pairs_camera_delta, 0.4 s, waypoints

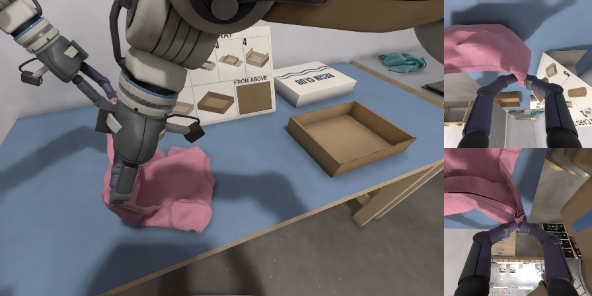R -158 58 287, -48 73 48, 34 66 -66, 0, tips 0 -9 143, 0 7 143. L -240 -99 440, 40 54 74, -31 -68 66, 0, tips 0 9 144, 0 -6 143. Base. Head 0 45. Camera 1243, 0 -70 -71

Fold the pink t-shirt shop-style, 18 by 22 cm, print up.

R: position x=-23 y=+18 z=+4 rotation rx=-1.9 ry=-4.2 rz=+4.1 thumb thumb_x=+0 thumb_y=+25 thumb_z=-15 index index_x=+0 index_y=-35 index_z=-24 | L: position x=-26 y=+15 z=+7 rotation rx=+0.9 ry=+0.8 rz=-2.0 thumb thumb_x=+0 thumb_y=-26 thumb_z=-16 index index_x=+0 index_y=+34 index_z=-24
